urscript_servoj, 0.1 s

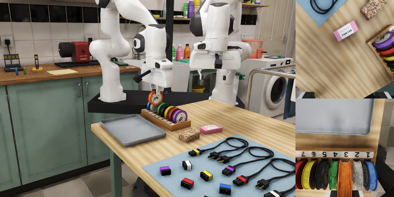R joints 21 15 14 121 -5 43 89, 534 -30 131, 2 1 -100, -77 -64 -2, 16. L joints 11 2 5 126 0 53 16, 573 211 212, 0 0 -100, 0 -100 0, 80. Camera 1599 58 410, -95 -11 -28, -12 99 1
servoj([0.3712, 0.2671, 0.2424, 2.1188, -0.0958, 0.7471, 1.5512]) # right
rq_move(205) # right
servoj([0.1933, 0.0285, 0.0892, 2.1961, -0.0028, 0.9172, 0.2842]) # left
rq_move(0) # left

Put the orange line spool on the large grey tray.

servoj([0.3176, 0.2645, 0.2230, 2.1308, -0.0692, 0.6330, 1.4698]) # right
rq_move(229) # right
